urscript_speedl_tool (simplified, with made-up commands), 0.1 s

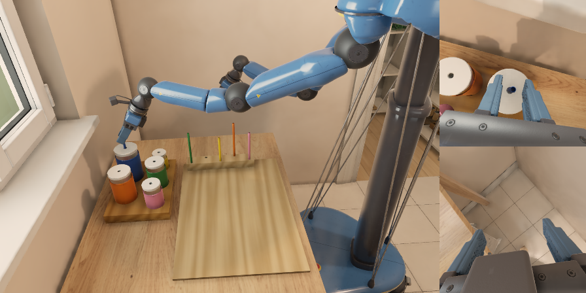R -31 703 1488, -45 87 18, 47 6 88, 94. L -395 617 1024, -57 82 -7, -12 0 99, 34. Base. Camera 1587, -3 55 83, 100 5 0

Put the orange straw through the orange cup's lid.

right: speedl(in_tool([0.000, 0.000, 0.000, 0.00, 0.00, 0.00]), a=5)
right: rq_move(0)
left: speedl(in_tool([0.085, 0.002, -0.116, 0.00, 0.00, 0.00]), a=5)
left: rq_move(164)
set_base([0.000, 0.000, 0.00])
